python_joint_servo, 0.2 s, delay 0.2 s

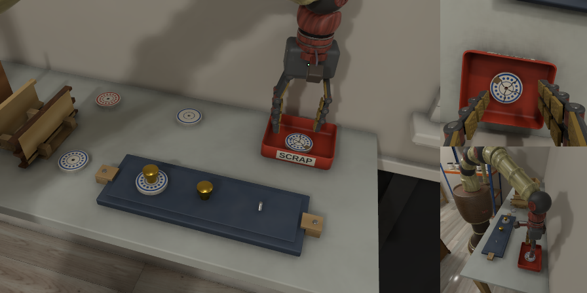R joints 6 60 8 44 0 67 -51, 849 -90 72, 0 0 -100, -70 71 0, 72. Torso joints 249. Camera 296 -459 585, 50 54 -68, 76 -65 3
arm.servo_j([0.109, 1.051, 0.145, 0.763, -0.004, 1.177, -0.890])
arm.gripper.move(0.072)
torso.move(0.249)

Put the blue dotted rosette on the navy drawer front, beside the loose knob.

arm.servo_j([0.055, 0.758, 0.305, 1.094, -0.001, 0.984, -0.997])
arm.gripper.move(0.078)
